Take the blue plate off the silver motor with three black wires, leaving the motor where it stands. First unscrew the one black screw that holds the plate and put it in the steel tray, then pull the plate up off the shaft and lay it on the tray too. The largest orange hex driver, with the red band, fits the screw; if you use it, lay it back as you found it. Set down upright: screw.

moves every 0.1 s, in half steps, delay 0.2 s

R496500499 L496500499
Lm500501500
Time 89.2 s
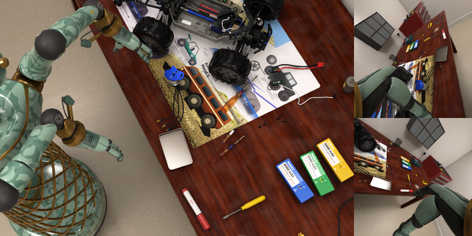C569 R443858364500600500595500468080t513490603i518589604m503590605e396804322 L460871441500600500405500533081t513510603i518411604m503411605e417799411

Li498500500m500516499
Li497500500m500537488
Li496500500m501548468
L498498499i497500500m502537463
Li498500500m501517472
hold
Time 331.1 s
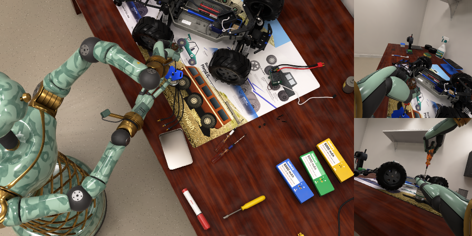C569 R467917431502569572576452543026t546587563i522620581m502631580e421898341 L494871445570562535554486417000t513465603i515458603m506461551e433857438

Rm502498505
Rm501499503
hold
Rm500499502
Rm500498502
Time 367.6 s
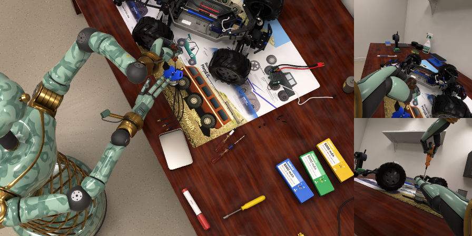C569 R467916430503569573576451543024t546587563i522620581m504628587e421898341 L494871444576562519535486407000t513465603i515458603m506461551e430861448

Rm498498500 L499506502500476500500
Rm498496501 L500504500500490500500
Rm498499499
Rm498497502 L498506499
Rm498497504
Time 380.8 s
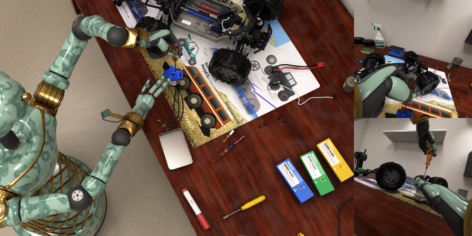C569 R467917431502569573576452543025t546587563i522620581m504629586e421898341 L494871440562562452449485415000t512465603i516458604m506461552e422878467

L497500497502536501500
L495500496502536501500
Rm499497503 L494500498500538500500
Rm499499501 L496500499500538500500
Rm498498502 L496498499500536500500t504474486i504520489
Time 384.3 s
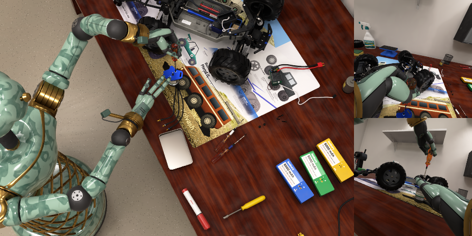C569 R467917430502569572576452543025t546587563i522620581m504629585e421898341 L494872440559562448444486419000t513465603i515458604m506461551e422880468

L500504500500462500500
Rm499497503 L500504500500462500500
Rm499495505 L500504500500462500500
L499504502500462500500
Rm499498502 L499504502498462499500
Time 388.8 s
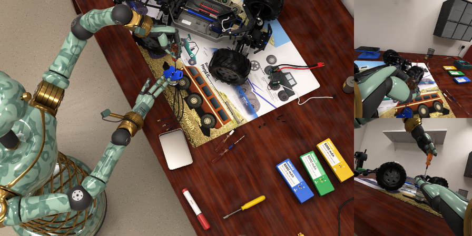C569 R467917431502569572576452543025t546587563i522620581m504629585e421898341 L493871440535562430417485445000t513465603i515458604m506461551e420881469

L494500498500538500500
L494500498500536500500
Rm498497504 L497500497501536498500t503476487i504518490
L496500499501536498500t504473485i505521488
L494500498502534501500t504470482i505524485
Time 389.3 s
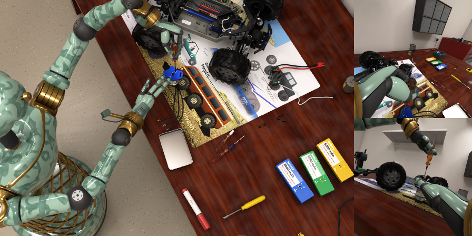C569 R467917431502569572576452543024t546587563i522620581m504629585e421898341 L491871439508562422404485478000t513465603i514458604m506461551e423878466

L494500498502522501500t505469481i506525485
Rm498497503 Li505524485
Lt503474486i503519490
Lt503477488i503516492
hold
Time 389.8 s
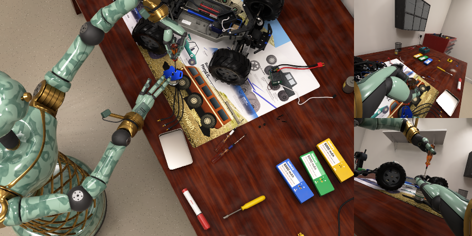C569 R467917430502569573576452543025t546587563i522620581m504629586e421898341 L490871439489563423401485502000t513465603i515458604m506461551e429872459

L497502497
L497506497500496500500
L496506499500484500500
L498506499500470500500t503474486i504520489
L499506498500464500500t504471484i505522487
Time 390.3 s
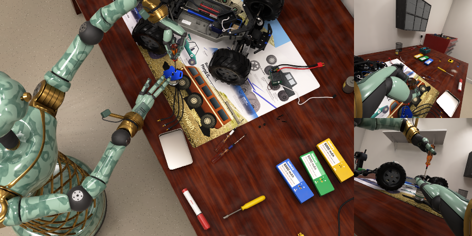C569 R467917430502569572576452543024t546587563i522620581m504629586e421898341 L490872439492563422401485499000t513465603i515458604m506461551e428873460

L501504498500462500500t504469481i505525484
L500504500498462499500
L500504500498462499500
L500504500500462500500
Rm498497504 L501506498500462500500e498516506
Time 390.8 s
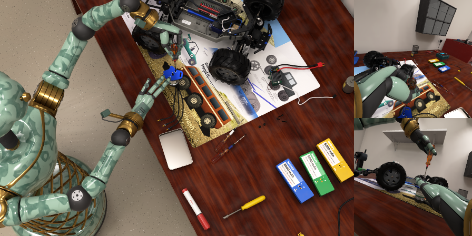C569 R467917431502569572576452543025t546587563i522620581m503629585e421898341 L492872439519562424407486466000t513465603i515458604m506461551e421879468

L501504498499462502500
L500504500499460502500t505469481i505524485
L502504501500462500500
L501504502498462499500
Rm498496504 L500504500498462499500
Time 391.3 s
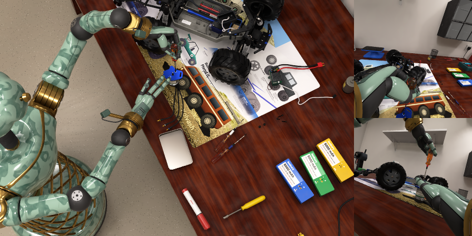C569 R467917430502569572576452543025t546587563i522620581m503629585e421898341 L493872440544563436426486435000t513465603i515458603m506461551e420881469

L500504500500462500500
L500504500500462500500
Rm499497503 L500504500500462500500
L499504502500462500500
L499504502500462500500e518482480
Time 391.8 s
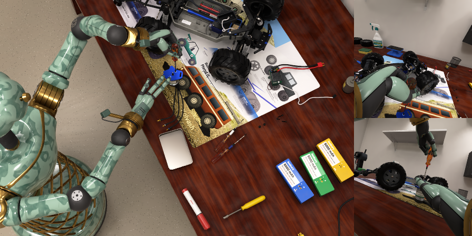C569 R467917430502569572576452543025t546587563i522620581m503629586e421898341 L494872441564562455453486413000t513465603i515458603m506461551e421878467

L500504500500462500500
L500506500498462499500
L499504502498462499500
L499504502500460500500
L499506502500460500500
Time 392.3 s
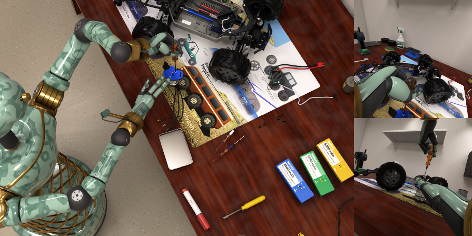C569 R467917430502569572576452543025t546587563i522620581m504629585e421898341 L495872442576562480486485402000t513465603i515458603m506461551e425872461

L499506502500462500500
L499506502500462500500e513474462
L499506502500462500500e510468457
L499506502500462500500e509470455
L499506502500462500500e512474451
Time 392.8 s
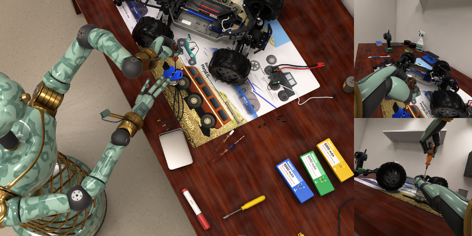C569 R467917430502569572576452543025t546587563i522620581m504629585e421898341 L495872443578562509523486404000t513465603i515458604m506461551e430864452

L499506502498462499500e513478447
L499506502498464499500
Rm498496504 L498504501500478500500e509494467
hold
L499504502501498498500
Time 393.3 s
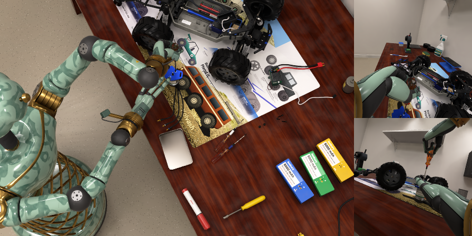C569 R467917430502569572576452543025t546587563i522620581m504629585e421898341 L494872445570563534553485416000t513465603i515458603m506461551e432857439

hold
hold
R496498499
R494494498 L498500499
R494492498m498497504 L498498499e498494491
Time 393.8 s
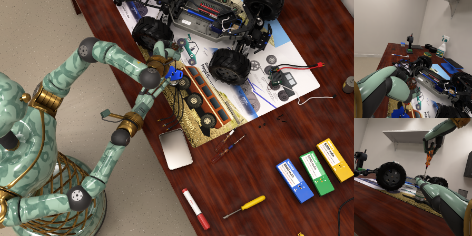C569 R467917430502569572576452543024t546587563i522620581m504629586e421898341 L495872445570562535554485417000t513465603i515458604m506461551e432857437

R494492498 L498496499e495492488
R494494498 L496494499e498494491
R492496498m500498502 L494492498t503474486i503518490e500496492
L494494498t503477488i503515492
R492498498m501500500 L496498499500500500500
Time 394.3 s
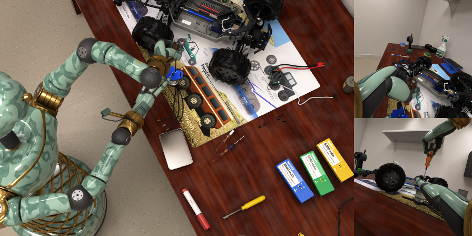C569 R468915431502569572577452543023t546587563i522620581m502626589e421897341 L495871445570562535554485417000t513465603i515458604m506461551e431855436

Rm501501499 Li503516492
Rm501503496 L496500499
R492498498m501503496 L496498499
R491488495 L496490499
R490478493 L499484498502502501500
